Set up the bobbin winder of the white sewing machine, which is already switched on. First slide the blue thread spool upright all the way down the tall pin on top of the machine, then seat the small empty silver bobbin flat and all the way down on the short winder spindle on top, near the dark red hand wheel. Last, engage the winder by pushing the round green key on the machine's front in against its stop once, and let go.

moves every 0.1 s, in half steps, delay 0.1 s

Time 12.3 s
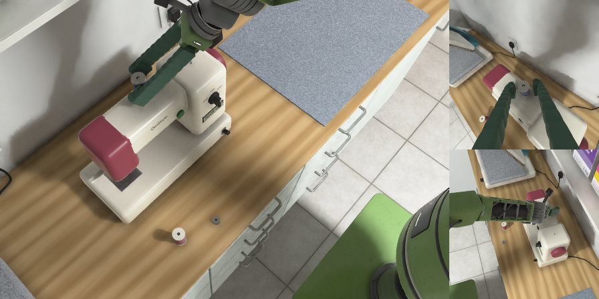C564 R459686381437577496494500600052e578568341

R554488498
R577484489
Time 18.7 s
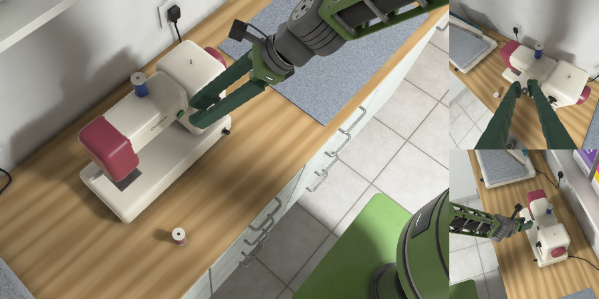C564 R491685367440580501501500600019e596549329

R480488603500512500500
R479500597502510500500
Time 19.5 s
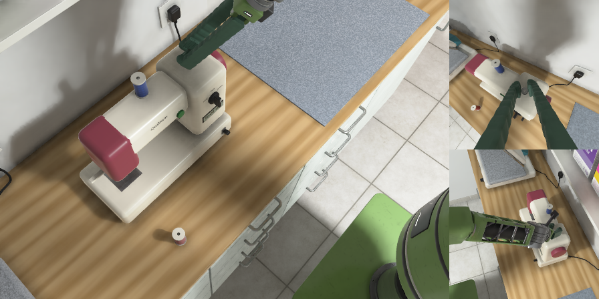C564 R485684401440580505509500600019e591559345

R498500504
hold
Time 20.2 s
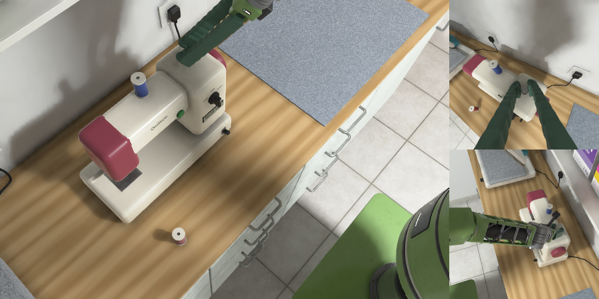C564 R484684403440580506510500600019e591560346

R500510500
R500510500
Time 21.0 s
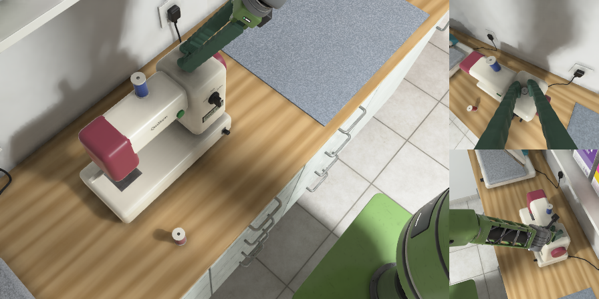C564 R484689402440580506510500600019e589562347

hold
hold
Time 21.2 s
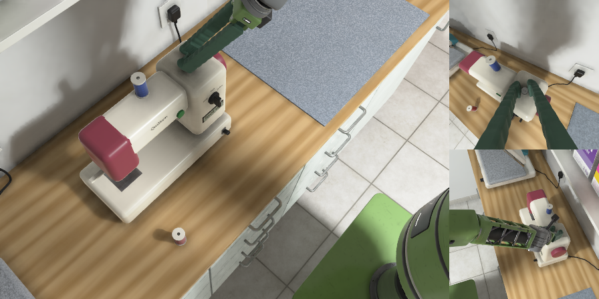C564 R484689402440580506510500600019e589562347

R500504500500500500517
hold
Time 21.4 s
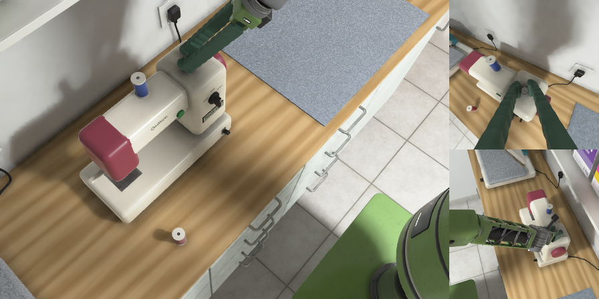C564 R484689402440580506510500600019e589562347

hold
hold
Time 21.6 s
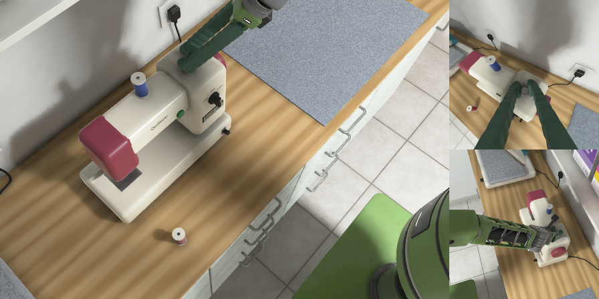C564 R484689402440580506510500600019e589562347

hold
hold
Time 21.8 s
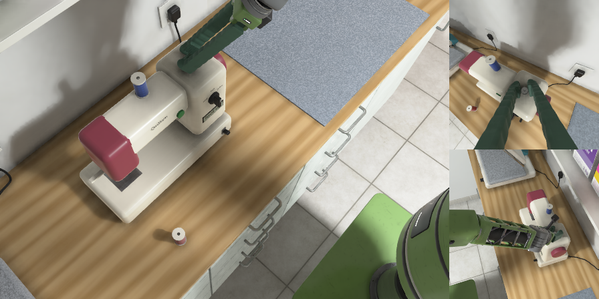C564 R484689402440580506510500600023e589562347

hold
hold
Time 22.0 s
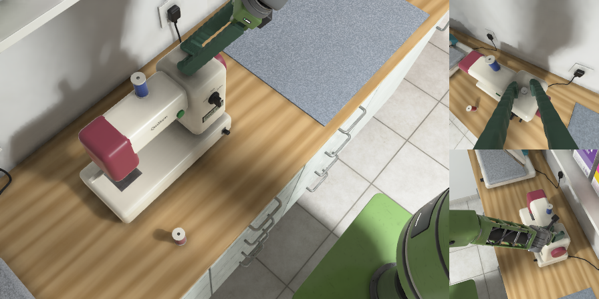C564 R484689402440580506510500600036e589562347

R504496498
R516482498
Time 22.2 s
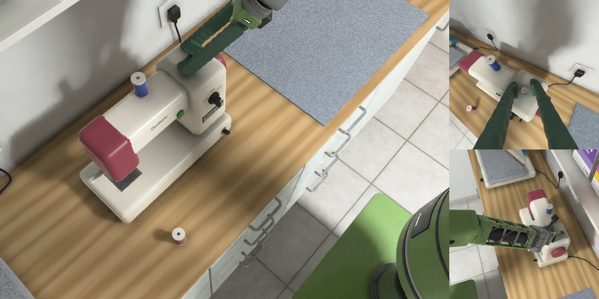C564 R484689402440580506510500600036e589562347

R529470486
R531474456
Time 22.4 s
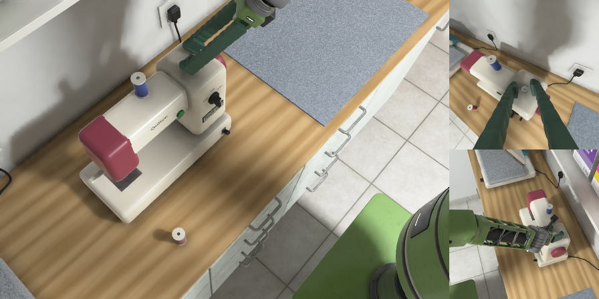C564 R486688402440580506510500600036e591561346

R523488427500500504500
R511506408501500506500
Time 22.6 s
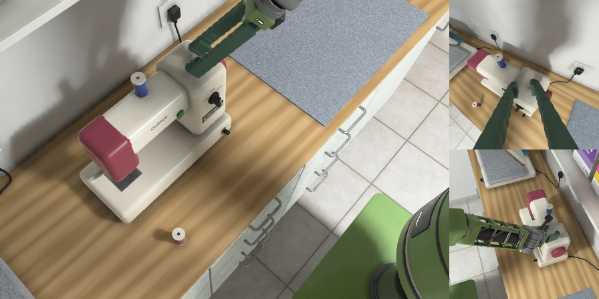C564 R489685398440579506510500600036e594557343

R504518399499498508500
R502520399499498508500
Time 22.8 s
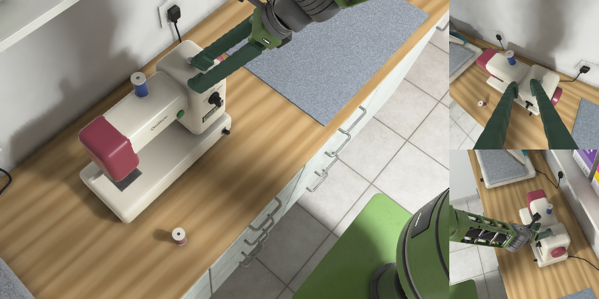C564 R491686385437577507510499600036e596553338

R503522405499500508500
R502532413499500508500
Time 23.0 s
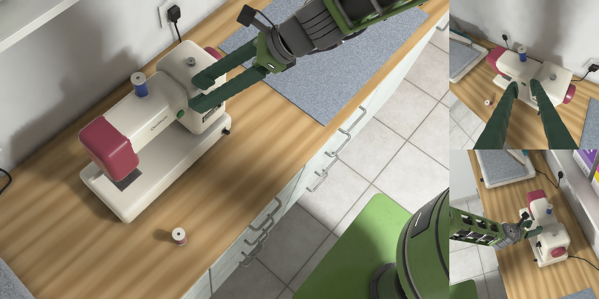C564 R492688374434575507510500600036e596551334

R497544426501498508500
R493560455501498506500
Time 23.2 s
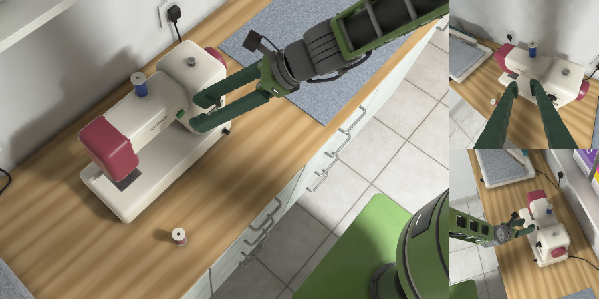C564 R492690366433573507510500600036e594551330

R490574487501500506500
R487568508
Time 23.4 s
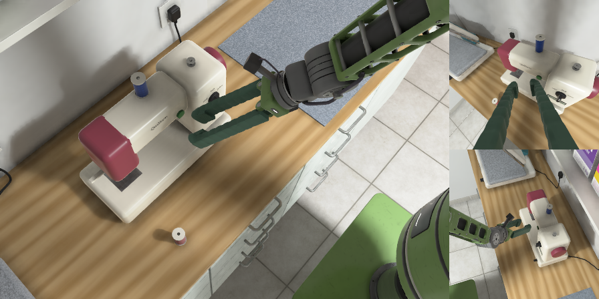C564 R491699360430572507509499600036e589553330

R482552518
R480532521
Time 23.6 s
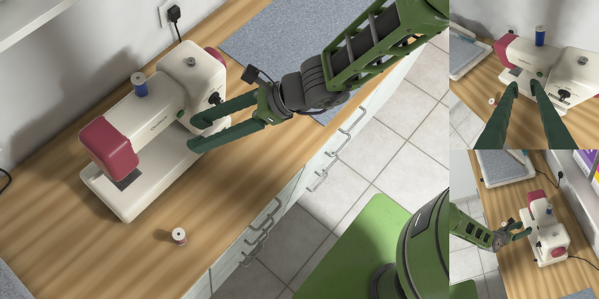C564 R489706362430571507510500600036e584559334

R480516519
R487506512
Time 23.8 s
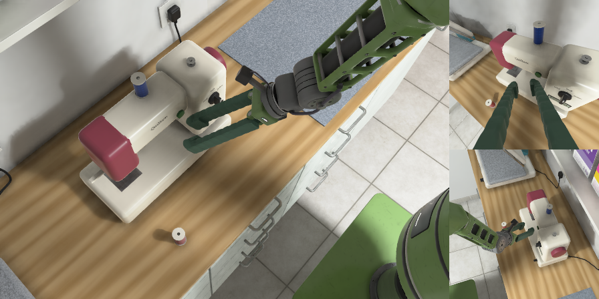C564 R487709364430571507509500600036e580563337

R497500504
hold
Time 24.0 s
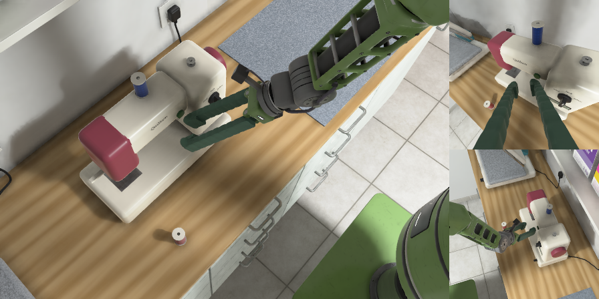C564 R486710365430571507509500600036e580564337

hold
R495500505
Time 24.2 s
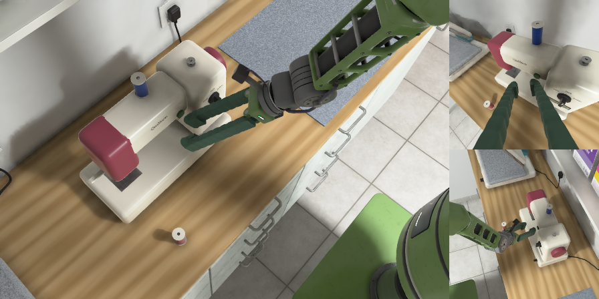C564 R486709365430571507509500600036e580564337

R489500509
R489500511
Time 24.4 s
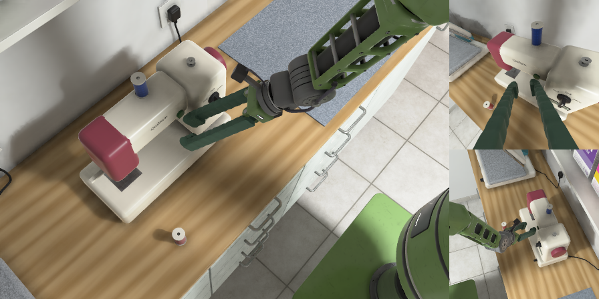C564 R485709366430571507509500600036e579564337

R491500511
R493500509
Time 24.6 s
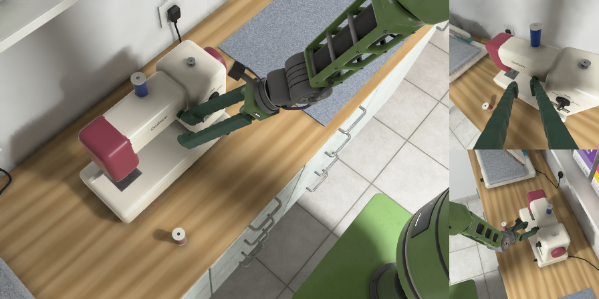C564 R484709367430571507509500600036e579565338

R493500507
hold
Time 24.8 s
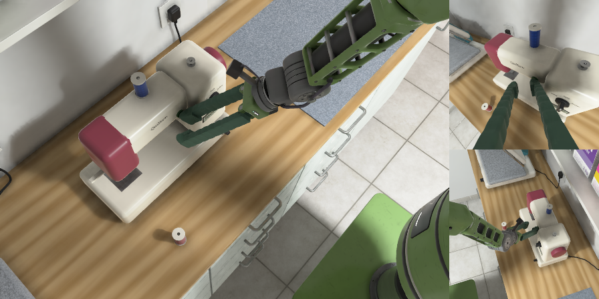C564 R483709368430571507509500600036e579565338

hold
R516498484500500500535
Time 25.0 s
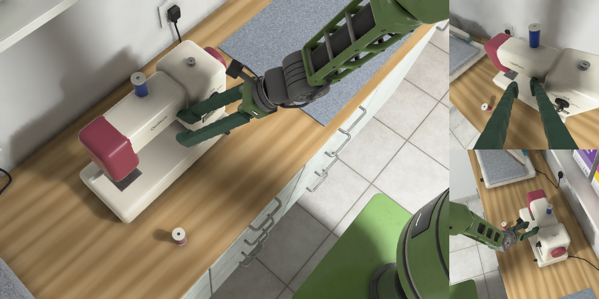C564 R483709368430571507510500600035e579565338

R538494463
R550478450500500496500
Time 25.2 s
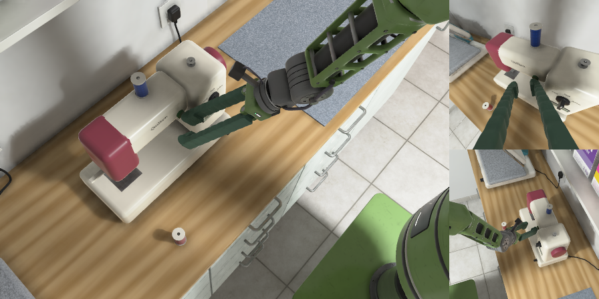C564 R486709365430571507510500600036e579564338

R550464450499500492500
R543462457497498490500
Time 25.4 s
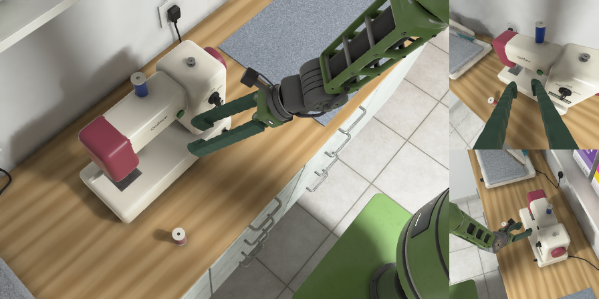C564 R492706360431572507510499600046e582560335

R534466466497498492500
R525474477499500494500
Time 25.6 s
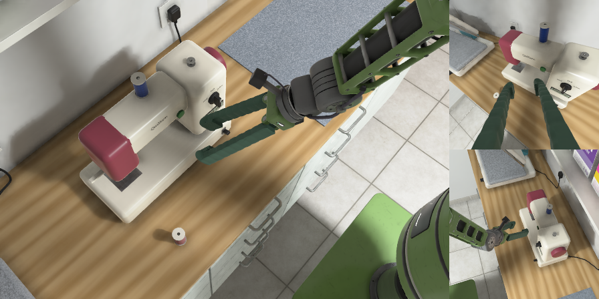C564 R496702356433574506509500600064e587555330

R518482482
R509492489
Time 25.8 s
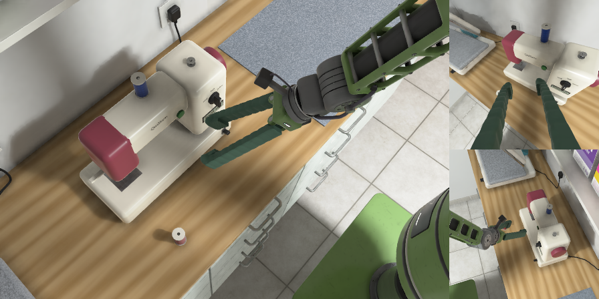C564 R499699353434575507510499600070e591551327

hold
hold
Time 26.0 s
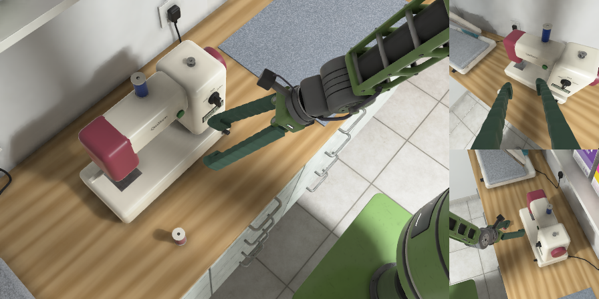C564 R500698352434575507510500600070e592550326

R500500500
hold
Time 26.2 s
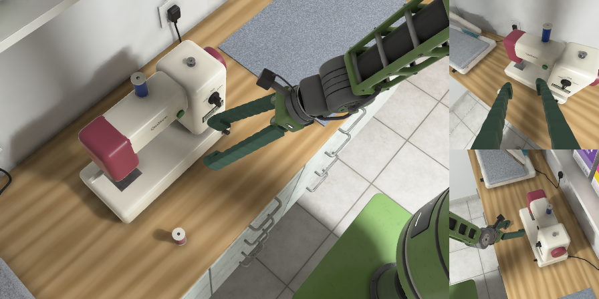C564 R499698352435575507510500600070e592550326

hold
hold
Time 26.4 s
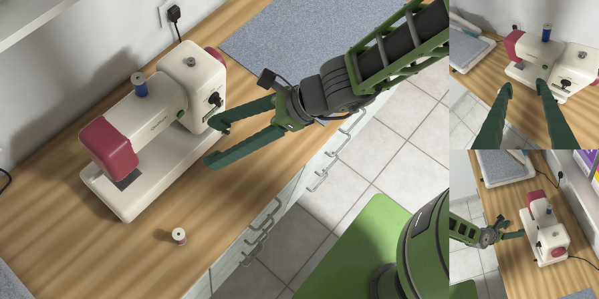C564 R500698352435575507510500600070e592550326

hold
hold
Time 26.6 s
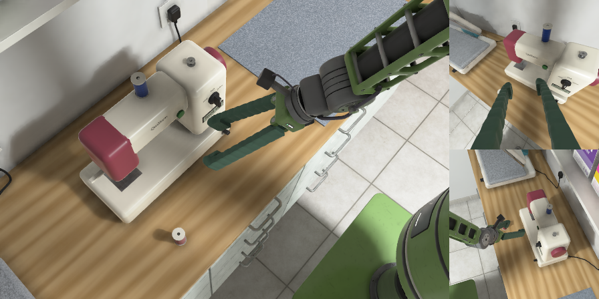C564 R499698352435575506510500600070e592550326

hold
hold
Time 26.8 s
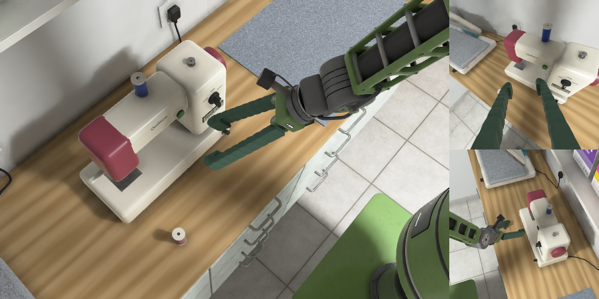C564 R499698352435575506510500600070e592550326

hold
